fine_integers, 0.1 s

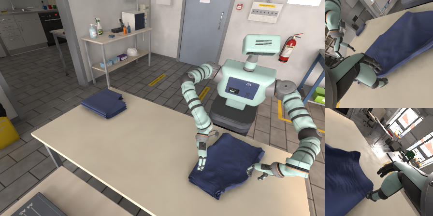R 683 -49 101, 13 4 -99, 93 33 13, 57, tips 12 5 104, 18 74 105, 3 74 105. L 583 208 72, 0 0 -100, 9 100 0, 26, tips 12 -20 104, 17 -59 105, 4 -59 105. Base. Camera 1228 7 811, -71 -38 -60, -50 86 5
68262,-4896,10097,17671,24919,1646,5653,1249,475,10430,1770,7391,10514,308,7385,10475,58327,20813,7171,1436,31344,59,2617,1248,-1986,10443,1749,-5873,10547,370,-5854,10486,0,0,0

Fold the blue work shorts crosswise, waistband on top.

68273,-4890,10098,17673,24920,1650,5690,1254,500,10428,1765,7413,10513,310,7406,10477,58391,20808,7202,1455,31356,35,2636,1262,-1950,10446,1746,-5891,10545,373,-5869,10483,1,-4,1
